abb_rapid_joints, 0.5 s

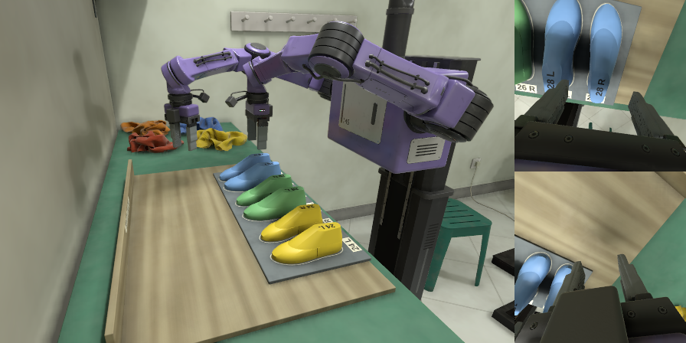R joints 111 32 66 74 -38 -101 27, 600 -201 957, 0 0 -100, 66 -75 0, 52. L joints 118 -14 74 78 -32 -90 -69, 376 -177 955, 0 0 -100, 0 -100 0, 90. Torso joints 695. Base. Camera 676 737 1249, -29 -88 -38, -95 31 1
T_ROB_R: MoveAbsJ [111.2,32.3,65.7,73.9,-38.2,-100.5,26.6], vmax, fine, tool0;
T_ROB_R: g_MoveTo 51.6;
T_ROB_L: MoveAbsJ [117.8,-14.1,74.3,77.9,-31.6,-89.9,-69.2], vmax, fine, tool0;
T_ROB_L: g_MoveTo 89.8;
Set_torso [695.2];
Set_base [0.0,0.0,0.0];

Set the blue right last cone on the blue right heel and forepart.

T_ROB_R: MoveAbsJ [111.3,32.3,65.7,73.9,-38.1,-100.6,26.6], vmax, fine, tool0;
T_ROB_L: MoveAbsJ [120.9,-13.5,76.8,76.4,-26.9,-94.7,-68.6], vmax, fine, tool0;
